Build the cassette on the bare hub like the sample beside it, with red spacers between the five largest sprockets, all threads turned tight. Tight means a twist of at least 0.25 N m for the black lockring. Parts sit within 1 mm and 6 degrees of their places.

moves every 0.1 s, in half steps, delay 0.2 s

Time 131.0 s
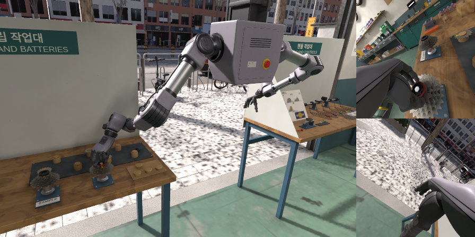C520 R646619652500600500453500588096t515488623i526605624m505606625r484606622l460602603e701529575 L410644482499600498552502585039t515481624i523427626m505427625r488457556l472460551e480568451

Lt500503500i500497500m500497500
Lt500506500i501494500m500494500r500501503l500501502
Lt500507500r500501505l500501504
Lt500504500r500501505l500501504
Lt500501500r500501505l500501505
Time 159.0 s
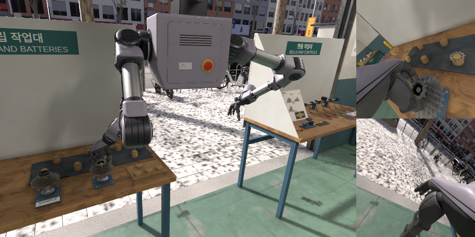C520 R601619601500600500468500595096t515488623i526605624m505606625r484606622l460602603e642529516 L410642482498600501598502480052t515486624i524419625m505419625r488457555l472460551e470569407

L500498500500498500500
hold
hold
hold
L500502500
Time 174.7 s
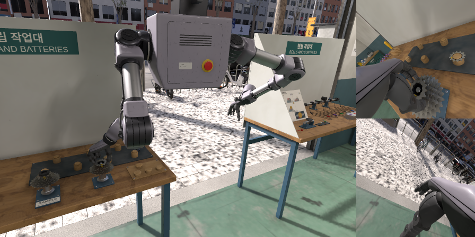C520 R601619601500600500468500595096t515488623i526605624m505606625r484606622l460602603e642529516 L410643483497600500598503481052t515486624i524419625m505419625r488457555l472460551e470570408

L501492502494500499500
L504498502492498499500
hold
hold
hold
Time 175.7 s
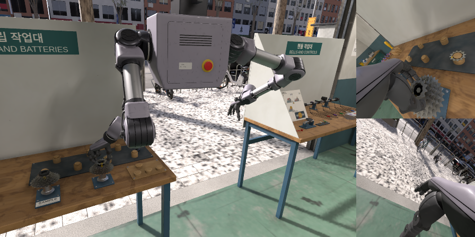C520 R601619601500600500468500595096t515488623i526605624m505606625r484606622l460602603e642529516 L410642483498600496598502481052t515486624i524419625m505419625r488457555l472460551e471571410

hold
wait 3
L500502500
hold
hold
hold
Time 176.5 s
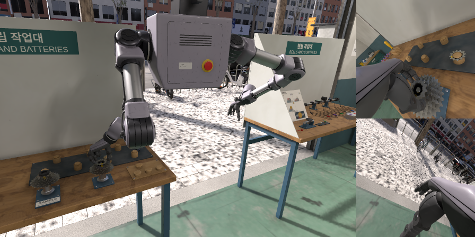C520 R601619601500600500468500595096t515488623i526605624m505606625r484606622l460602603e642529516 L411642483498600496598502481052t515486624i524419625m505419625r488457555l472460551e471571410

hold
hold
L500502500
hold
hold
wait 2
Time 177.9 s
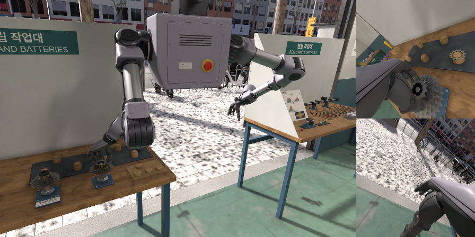C520 R601619601500600500468500595096t515488623i526605624m505606625r484606622l460602603e642529516 L411643483498600496598502481052t515486624i524419625m505419625r488457555l472460551e471571410

hold
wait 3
L500502500
hold
hold
hold
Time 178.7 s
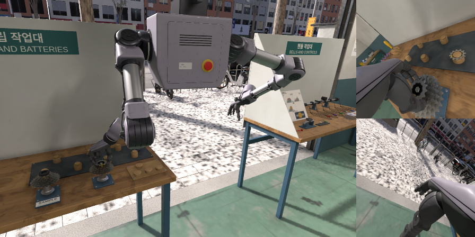C520 R601619601500600500468500595096t515488623i526605624m505606625r484606622l460602603e642529516 L411643483498600496598502481052t515486624i524419625m505419625r488457555l472460551e471571410

hold
Lt501495500i500502500m500503500
Lt500501500i500501500m500501500
Li500499500m500499500
hold
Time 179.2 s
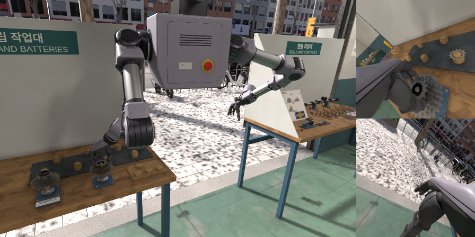C520 R601619601500600500468500595096t515488623i526605624m505606625r484606622l460602603e642529516 L411643483498600496598502481052t515487624i524419625m505419625r488457555l472460551e471571410

Lt500501500i500498500m500499500
Lm500498500
Lt500505500i500495500m500495500r500500501
Lt500505500r500502505l500501504
Lr500503506l501503505
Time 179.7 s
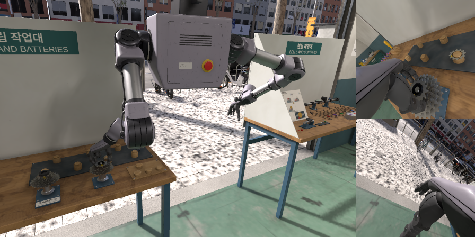C520 R601619601500600500468500595096t515488623i526605624m505606625r484606622l460602603e642529516 L411643483498600496598502481056t514489624i524417625m505417625r488457556l472460551e471571410

Lr500502507l501502506
Lr500501506l500501505
Lr500500504
L500492500t501500500l500500502
L500480500r500500501
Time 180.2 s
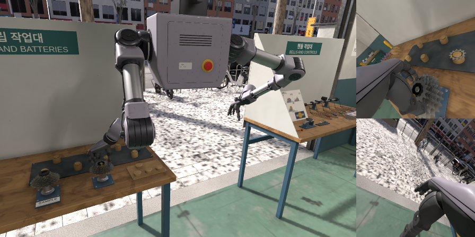C520 R601619601500600500468500595096t515488623i526605624m505606625r484606622l460602603e642529516 L411643483498600496598502481065t514493624i524413625m505413625r489460564l473462558e471571410

L500470500
L500466500
L500474500
hold
L500498500
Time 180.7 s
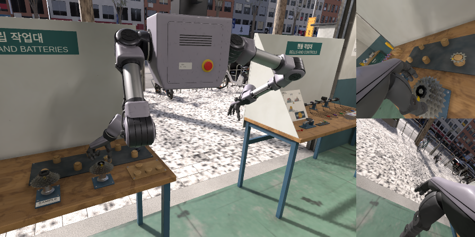C520 R601619601500600500468500595096t515488623i526605624m505606625r484606622l460602603e642529516 L411637483498600497598502481065t515493624i524413625m505413625r489460566l473462559e472570408

hold
hold
B500497502
B499489508
B499476517
B498463525
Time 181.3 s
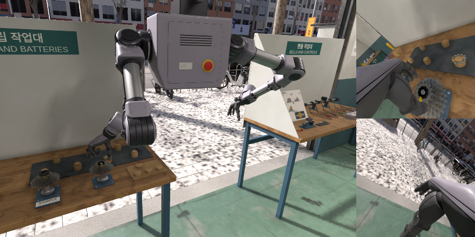C520 R601619602500600500467500595096t515488623i526605624m505606625r484606622l460602603e643529517 L412636482498600496598502482065t515493624i524413625m505413625r489460566l473462559e474570408

B498453532
B498445538
B499439543
B499436546
B498436546
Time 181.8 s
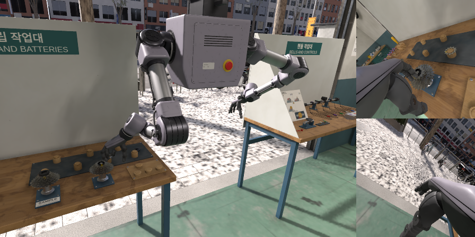C520 R609619621500600500456500590096t515488623i526605624m505606625r484606622l460602603e661529542 L436636478498600496600502495065t515493624i524413625m505413625r489460566l473462559e507570413

B498438543
B498441541
B499448536
B499458530
B499469523
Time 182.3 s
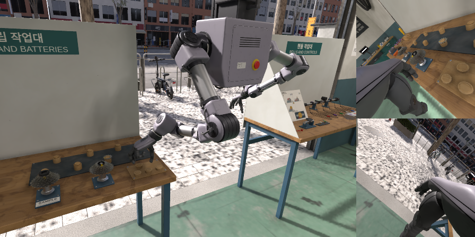C520 R616619645500600500442500582096t515488623i526605624m505606625r484606622l460602603e678529575 L467636477499600496599501510065t515493624i524413625m505413625r489460566l473462559e547570423

B499481514
hold
hold
hold
hold
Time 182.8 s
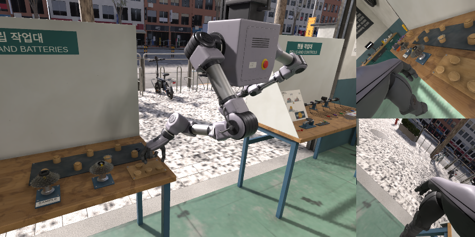C520 R616619652500600500439500579096t515488623i526605624m505606625r484606622l460602603e682529585 L475636478499600496599502515065t515493624i524413625m505413625r489460566l473462559e558570428

L501500502
hold
hold
L497500502500502500500t500499500
L484500512500510500500
L466500521500518500500t500494500i500503500m500503500r500500499
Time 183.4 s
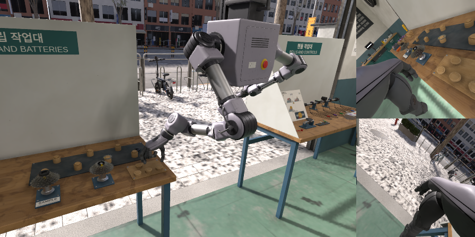C520 R616619652500600500439500579096t515488623i526605624m505606625r484606622l460602603e682529585 L475636478499600496599502515065t515493624i524413625m505413625r489460566l473462559e557570428

L451500532502528499500t500498500i500501500m500501500r500500501
L442500539502534499500t500498500i500501500m500501500r500499500
L437498542501536502500t500501500i500501500m500501500r500500501
L437498542501536502500
L436500545503536500500
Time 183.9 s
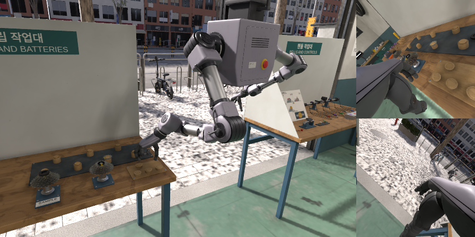C520 R616619652500600500439500579096t515488623i526605624m505606625r484606622l460602603e682529585 L464636485499600497600501492060t515490624i524415625m505414625r489460566l473462559e541574424

L432500546502534499500m500501500
L424500551502534499500
L415498557503534500500
L414498558501534502500
L414498558500536500500
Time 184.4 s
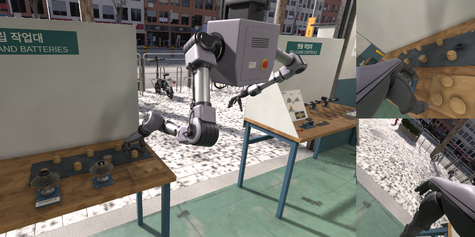C520 R616619652500600500439500579096t515488623i526605624m505606625r484606622l460602603e682529585 L445636498498600499592501461060t515491624i524416625m505416625r489460566l473462559e516578426

L414500558502536499500
L413500557502536499500
L415502557503536500500
L419510555503534500500
L424532551500532500500
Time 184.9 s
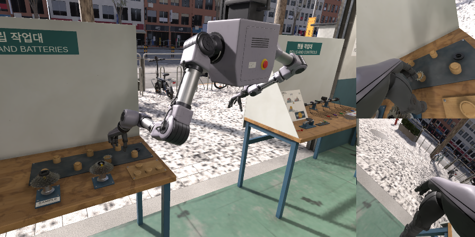C520 R616619652500600500439500579096t515488623i526605624m505606625r484606622l460602603e682529585 L422636514499600500574501433060t515491624i524416625m505416625r489460566l473462559e493580439

L432552546500528500500
L454560535500520500500
L471562521501512502500
L485552510501506502500
L495540503
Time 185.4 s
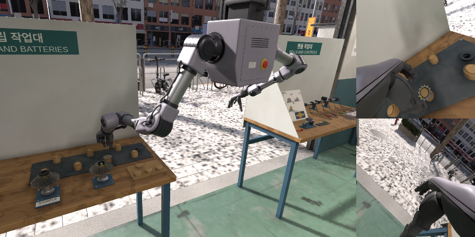C520 R616619652500600500439500579096t515488623i526605624m505606625r484606622l460602603e682529585 L405647526500600501556501417060t515491624i524416625m505416625r489460566l473462559e482582460

L500520500
L502508499
hold
hold
L500504500
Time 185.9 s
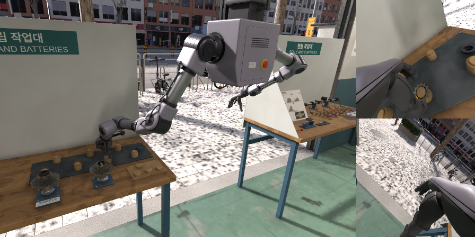C520 R616619652500600500439500579096t515488623i526605624m505606625r484606622l460602603e682529585 L404655527499600502554502416060t515491624i524416625m505416625r489460566l473462559e482582464

L500510500
L500516500
L500518500
L500516500
L500514500
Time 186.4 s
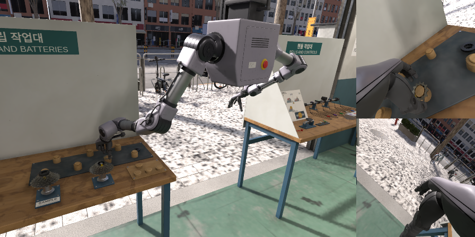C520 R616619652500600500439500579096t515488623i526605624m505606625r484606622l460602603e682529585 L404657527499600502554502416060t515491624i524416625m505416625r489460566l473462559e482583466

L501510502
hold
L500500500
hold
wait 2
Lt500496500i500503500m500504500
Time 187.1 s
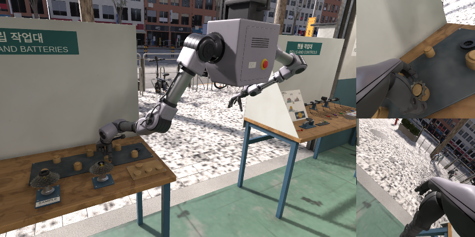C520 R616619652500600500439500579096t515488623i526605624m505606625r484606622l460602603e682529585 L404659527499600502554502416060t515491624i524416625m505416625r489460566l473462559e482583467

Lt500495500i499507500m500505500
Lt500495500i500505500m500505500
Lt500496500i500505500m500505500
Lt500496500i500505500m500505500
Lt500496500m500504500
Lt499500500i500501500m500501500
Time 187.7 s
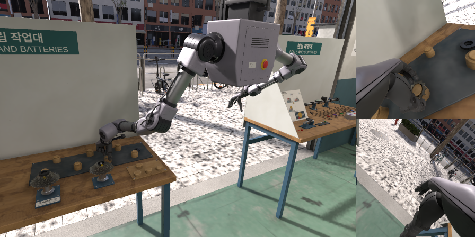C520 R616619652500600500439500579096t515488623i526605624m505606625r484606622l460602603e682529585 L404659527499600502554502416047t515485624i523423625m505423625r489460566l473462559e482583467

Lt500495499i500501499m500502499r500500499
Lt501490499i500503500m500504499r500500497l500500497
L500500500500502500500
Lt501490499i500505500m500505499r500500497
Li500506499m500506499r500500497l500500498
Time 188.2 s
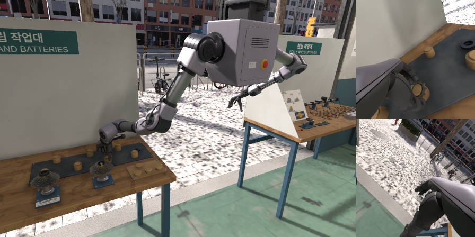C520 R616619652500600500439500579096t515488623i526605624m505606625r484606622l460602603e682529585 L404659527499600502554502416044t515483624i523424626m505424625r489460564l473462557e482583467

Lr500500497l500500498
Lr500500497l500500498
hold
L500488500r500499497l500499498
L500470500
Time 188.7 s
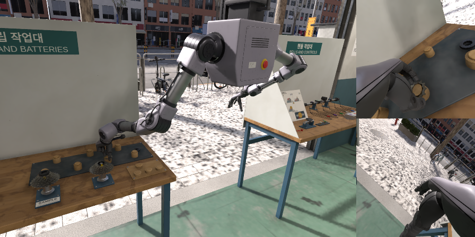C520 R616619652500600500439500579096t515488623i526605624m505606625r484606622l460602603e682529585 L404659527499600502554502416044t515483624i523425625m505424625r489460560l473462554e482583467

L500446490500496500500
L504426475500492500500r500499498l500499498
L506420457499484498500
L509428443499476498500
L509446440500470500500r500498499l500499499
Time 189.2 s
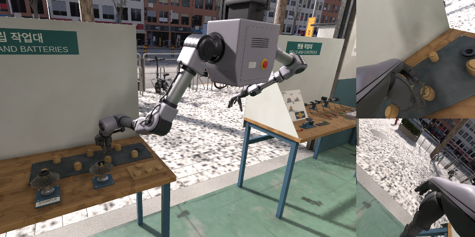C520 R616619652500600500439500579096t515488623i526605624m505606625r484606622l460602603e682529585 L404644522499600501559502419044t515484624i523425625m505424625r488458557l472461551e482581454

L509468443500466500500
L509486447500464500500
L509494450500462500500
L508498453500462500500
L508500453500464500500
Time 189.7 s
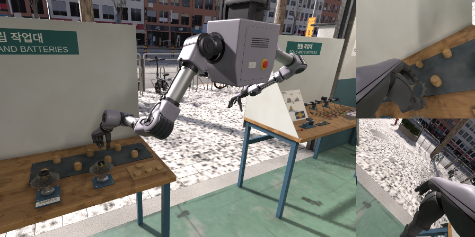C520 R616619652500600500439500579096t515488623i526605624m505606625r484606622l460602603e682529585 L407636507498600501581502441044t515484624i523425625m505424625r488457556l472460550e486575436

L508502453500464500500
L507502451500464500500
L507500454500464500500
L504500461500464500500
L505500465500464500500
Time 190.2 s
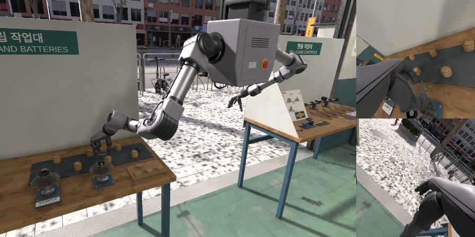C520 R616619652500600500439500579096t515488623i526605624m505606625r484606622l460602603e682529585 L409636494498600500596502471044t515484624i523425625m505424625r488457556l472460550e489572428

L506500467500464500500
L507504465500464500500
L506508467500464500500
L504516475498472501500
L502526486498484501500
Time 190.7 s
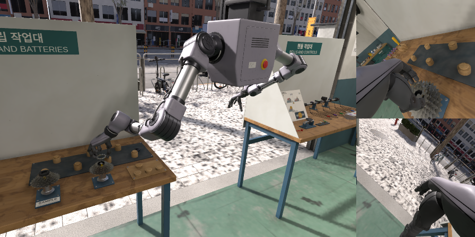C520 R616619652500600500439500579096t515488623i526605624m505606625r484606622l460602603e682529585 L410637485498600500600502505044t515484624i523425625m505424625r488457556l472460550e491572427

L503524493
L500512497500498500500
hold
hold
hold
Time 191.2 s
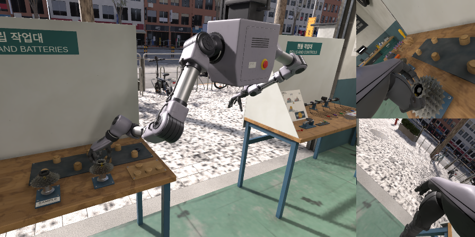C520 R616619652500600500439500579096t515488623i526605624m505606625r484606622l460602603e682529585 L410641482498600499599502513044t515484624i523425625m505424625r488457556l472460550e494575429

hold
L498500501
L498504501500498500500
L498504501
hold
L499502498
L500502500
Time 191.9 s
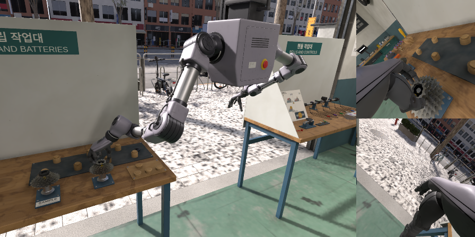C520 R616619652500600500439500579096t515488623i526605624m505606625r484606622l460602603e682529585 L410641483498600499599502513044t515484624i523425625m505424625r488457556l472460550e494575430

hold
hold
hold
L500502500
hold
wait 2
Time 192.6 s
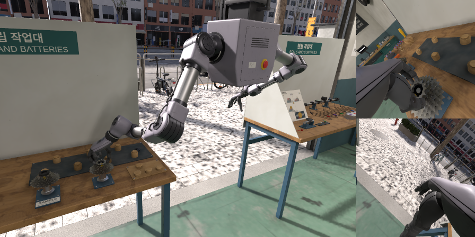C520 R616619652500600500439500579096t515488623i526605624m505606625r484606622l460602603e682529585 L410642483498600499599502513044t515484624i523425625m505424625r488457556l472460550e494576431

hold
Lt500495500i500502500m500503500
Lt500501500i500501500m500501500
Li500499500m500499500
Li500499500
Lt501500500i500498500m500498500
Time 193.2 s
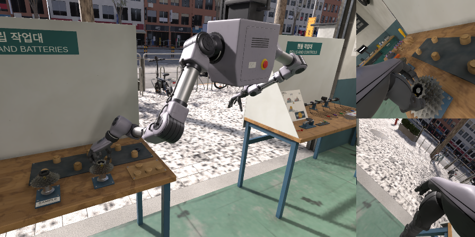C520 R616619652500600500439500579096t515488623i526605624m505606625r484606622l460602603e682529585 L410642483498600499599503513046t515486625i523424626m505424626r488457556l472460550e494576431

Lt500501500m500498500
Lt500504500i500496500m500495500
Lt500503500i500496500r500501502l500501501
Lt500501500r500502505l500501504
Lr500503506l501502507
